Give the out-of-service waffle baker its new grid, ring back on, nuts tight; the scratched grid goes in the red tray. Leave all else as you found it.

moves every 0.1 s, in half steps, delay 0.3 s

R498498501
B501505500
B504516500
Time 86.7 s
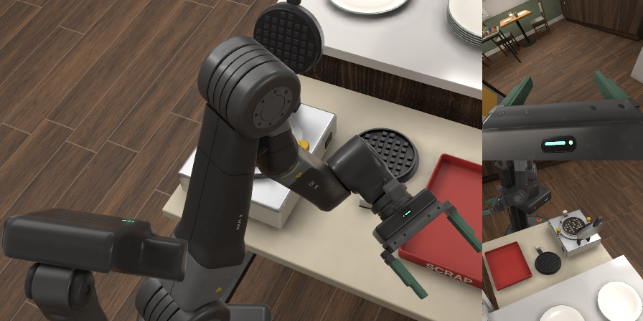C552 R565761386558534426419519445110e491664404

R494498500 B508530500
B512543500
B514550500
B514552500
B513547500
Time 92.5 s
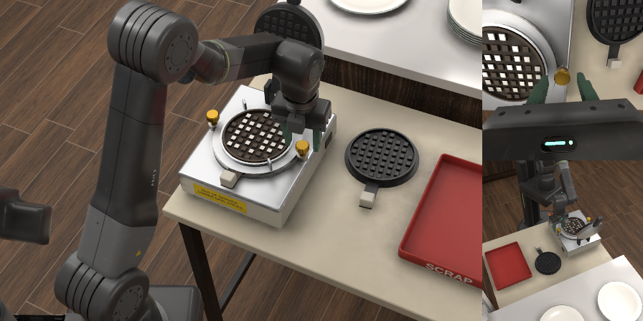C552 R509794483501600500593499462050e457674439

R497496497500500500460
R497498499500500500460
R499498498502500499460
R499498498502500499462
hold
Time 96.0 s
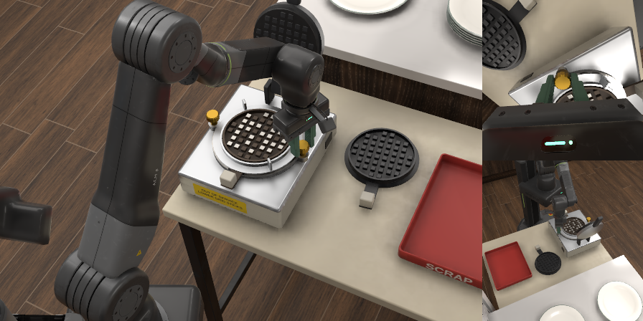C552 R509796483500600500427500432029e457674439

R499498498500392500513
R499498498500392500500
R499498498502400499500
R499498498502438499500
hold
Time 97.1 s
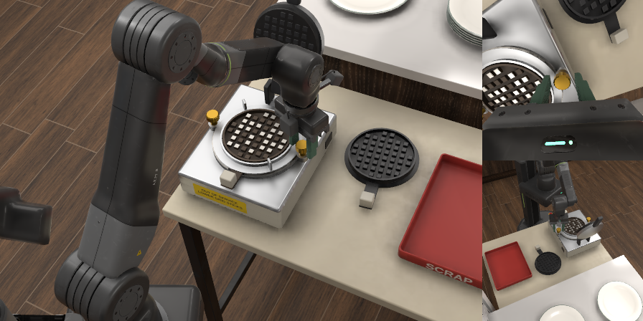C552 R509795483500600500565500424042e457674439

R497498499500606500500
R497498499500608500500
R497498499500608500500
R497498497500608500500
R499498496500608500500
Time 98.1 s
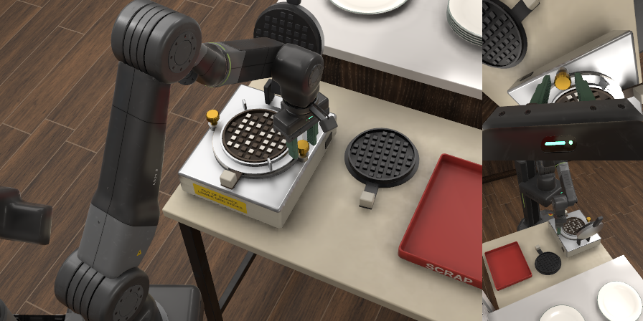C552 R509795483500600500411500454042e457674439

R497498499500608500500
R499498498500608500500
R499498498500608500500
R497498499500608500500
R497498499502608499500
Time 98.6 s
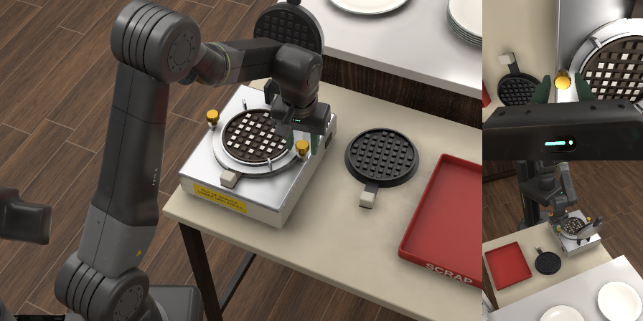C552 R509795483501600500415501553042e457674439

R497498499502608499500
R499498498500608500500
R499498498500608500500
R497498499502608499500
R497498499502608499500
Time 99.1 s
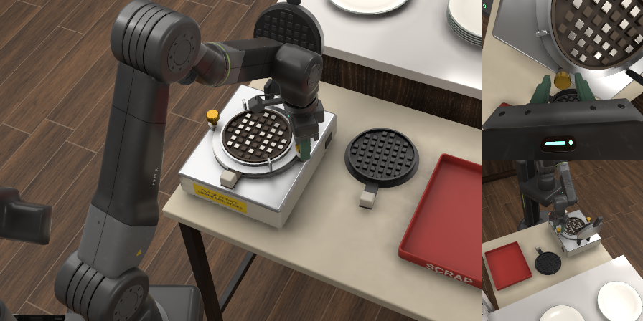C552 R509795483500600500503500600042e457674439

R497498499500608500500
R497498499500608500500
R497498499500608500500
R499498498502608499473
R499500498502608499500
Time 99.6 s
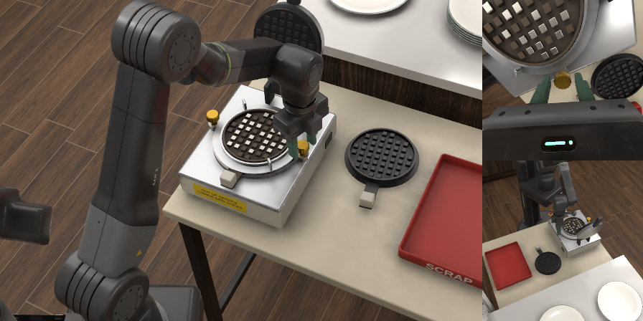C552 R509795484500600500588500548042e457674439

R497498497500600500500
R497498499500562500500
R499498498499522498500
hold
R499498498500500500490
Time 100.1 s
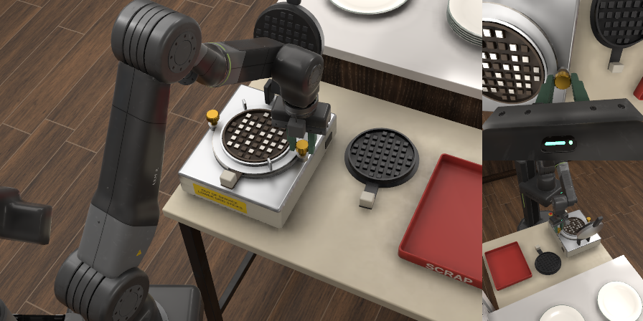C552 R509796483500600500592500462029e457674439

R499498498500498500490
R499498498500492500490
R499498498500454500500
R499498498500412500500
R497498499500394500500
R497498499500392500500
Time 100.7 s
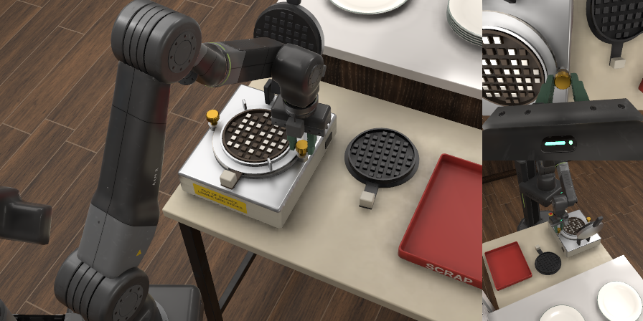C552 R509795483500600500594500467029e457674439

R497498499500392500500
R497498499500392500500
R497498499500392500500
R497498499500392500500
R497498499500392500500
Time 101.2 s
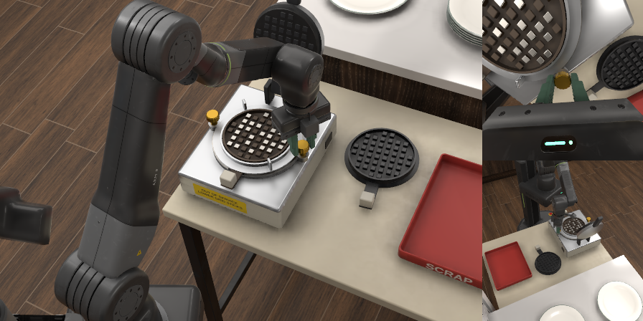C552 R509795483500600500578500562029e457674439

R497498499500392500500
R497498499500392500500
R497498499500392500500
R497498499500390500500
R497498497500390500500
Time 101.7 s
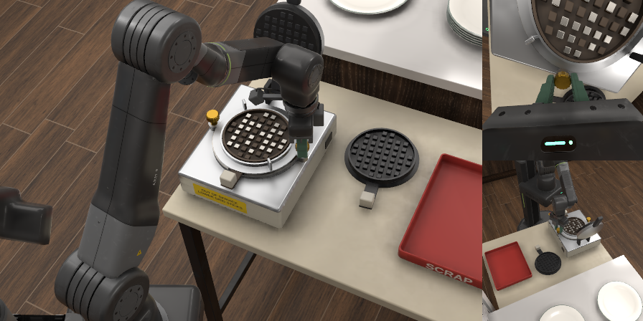C552 R509795484500600500486500599029e457674439

R497498497500392500500
R497498497500392500500
R497498497500392500500
R499498496500392500500
R499498496500392500500
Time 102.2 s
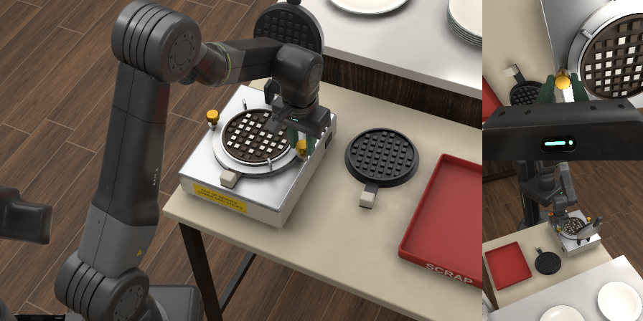C552 R509795484500600500407500538029e457674439

R499498496500392500500
R499498498500392500500
R499498498500392500500
R499498498500392500500
R499498498499392498500
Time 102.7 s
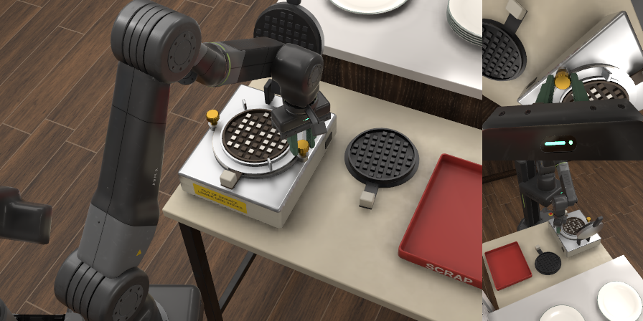C552 R509795484500600500421500439029e457674439

R499498498499392498500
R499498498500392500513
R499498498500392500500
R499498498499398498500
R499498498499438498500
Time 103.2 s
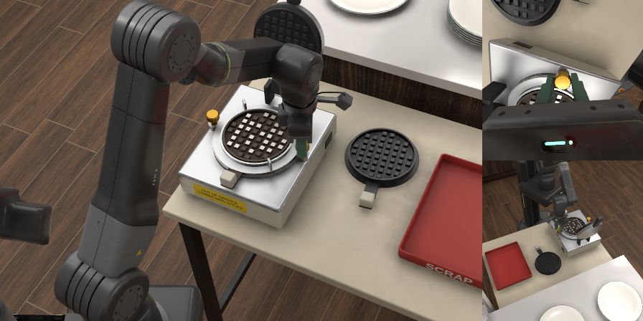C552 R509795483500600500512500401029e457674439

R497498499500480500500
hold
hold
hold
hold
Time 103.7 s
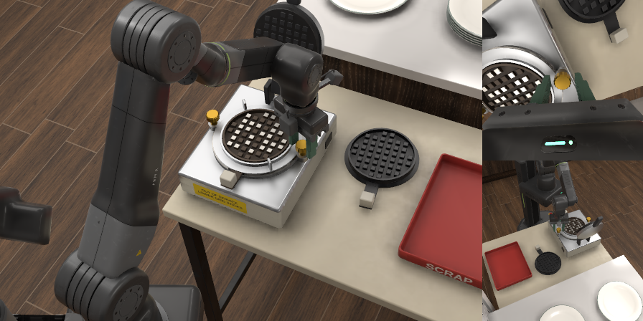C552 R509795483500600500565500424042e457674439

R497498499500546500500
R497498499500592500500
R499498498502606499500
R499498498502608499500
R497498499500608500500
R497498499500608500500
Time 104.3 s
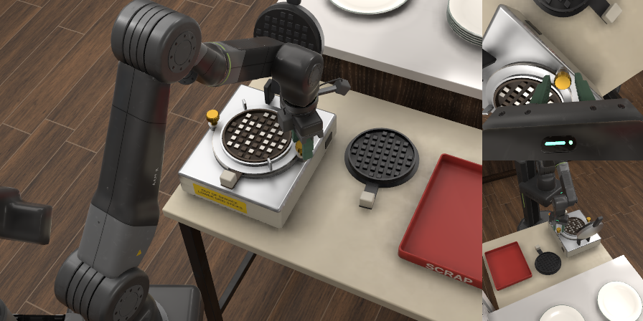C552 R509795484500600500516500401042e457674439

R497498499500608500500
R497498497500608500500
R497498499500608500500
R497498499500608500500
R499498498500608500500
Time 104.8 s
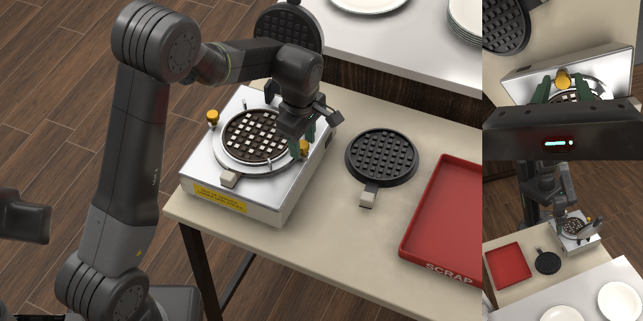C552 R509795483500600500423500436042e457674439

R499498498500608500500
R497498499500608500500
R497498499500608500500
R497498499500608500500
R499498498500608500500
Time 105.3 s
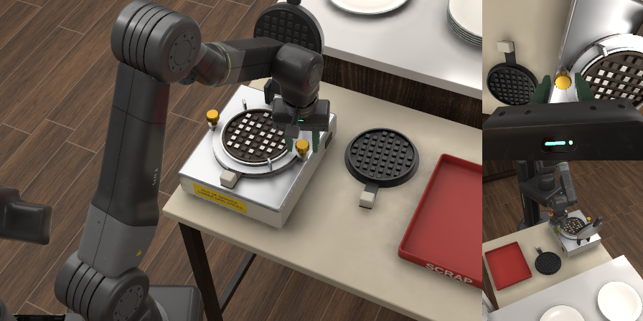C552 R509795483500600500406500535042e457674439

R499498498502608499500
R497498499502608499500
R497498499500608500500
R497498499500608500500
R497498499500608500500
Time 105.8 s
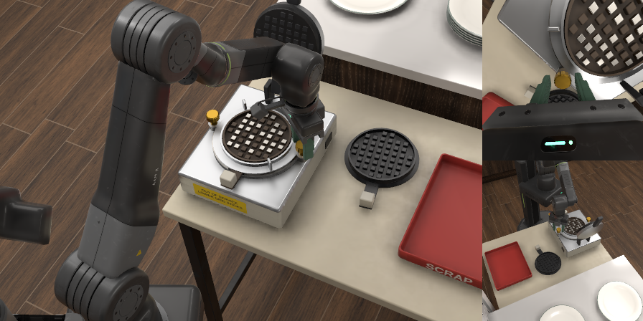C552 R509795483500600500472500596042e457674439

R497498497500608500500
R497498499502608499500
R499498498502608499500
R499498498500608500500
R497500499500608500473
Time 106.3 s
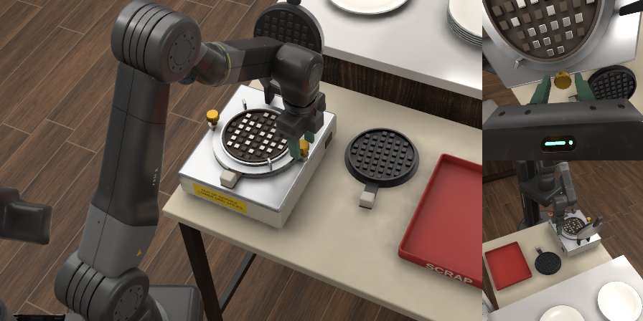C552 R509795483500600500569500572042e457674439

R497498499500608500500
R497498499500600500500
R497498499499562498500
hold
hold
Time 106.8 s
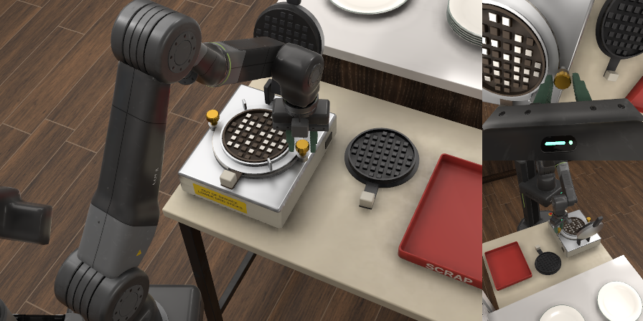C552 R509795483500600500595500469029e457674439

R499498498500500500490
R499498498500500500490
R499498498499492498490
R499498498500454500500
R499498498500414500500
R497498499500396500500
R497498499500392500500
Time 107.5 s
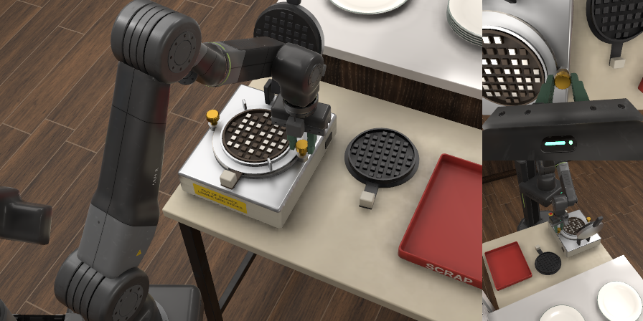C552 R509795483500600500595500468029e457674439

R497498499500390500500
R497498499500392500500
R497498499500392500500
R497498499500392500500
R497498499500392500500
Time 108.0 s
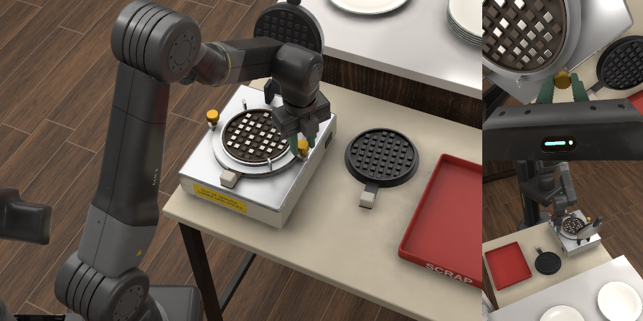C552 R509795483500600500584500554029e457674439

R497498499500392500500
R497498499500392500500
R497498499500392500500
R497498499500392500500
R497498499500392500500
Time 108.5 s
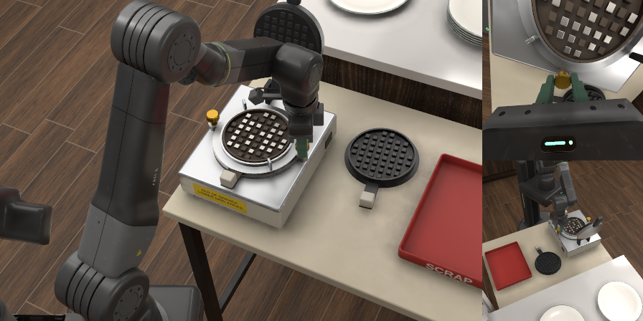C552 R509795483500600500496500600029e457674439

R497498497500392500500
R497498497500392500500
R499498496500392500500
R499498496500390500500
R499498496500390500500
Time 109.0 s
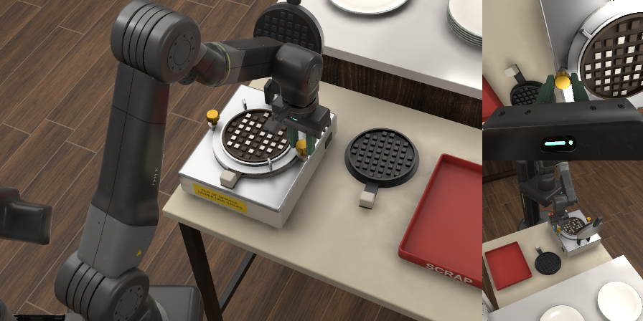C552 R509795484500600500408500538029e457674439

R499498498499392498500
R499498498499392498500
R499498498500392500500
R499498498499392498500
R499498498499392498500
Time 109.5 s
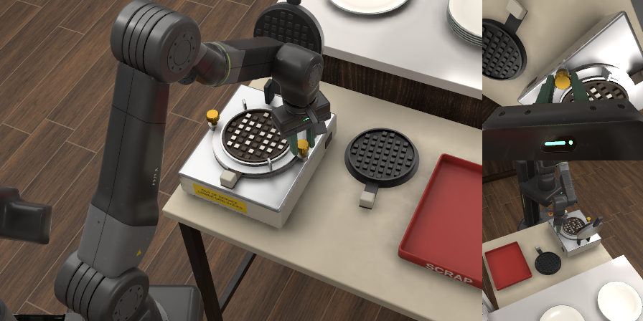C552 R509795484500600500421500439029e457674439

R499498498500392500500
R499498498500392500513
R499498498499392498500
R499498498499400498500
R499498498500438500500
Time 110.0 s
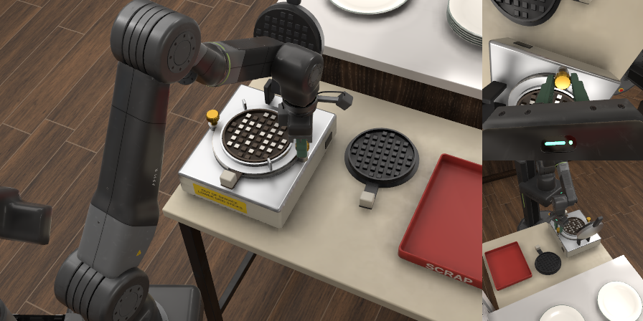C552 R509795483500600500512500401029e457674439

R497498499500478500500
hold
hold
hold
hold
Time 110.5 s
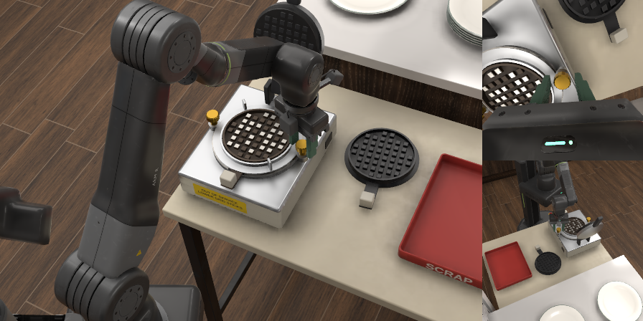C552 R509795483500600500566500425042e457674439

R499498498500546500500
R499498498500592500500
R497498499500608500500
R497498499500608500500
R497498499502608499500
R497500497502608499500
